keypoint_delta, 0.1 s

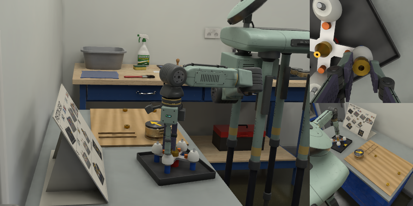R 69 459 1186, 0 100 1, -19 1 -98, 24. Base. Camera 1415, 1 25 97, 100 -5 0

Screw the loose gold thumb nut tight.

R501500499514500485483500513 B500500500
